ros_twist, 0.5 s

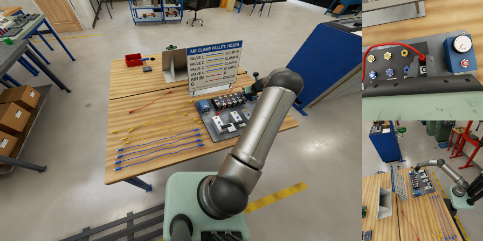R 698 -320 81, 52 12 -85, 21 -98 0, 13. Base. Head 0 55. Camera 5 150 712, 58 0 -82, 0 -100 0

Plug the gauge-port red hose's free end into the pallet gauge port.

twist: {linear: {x: -0.002, y: 0.000, z: 0.005}, angular: {x: 0.00, y: 0.01, z: 0.00}}
gripper: {position: 0.028}
cmd_vel: {linear: {x: 0.000, y: 0.000}, angular: {z: 0.000}}
head: {pan: 0.00, tilt: 0.00}
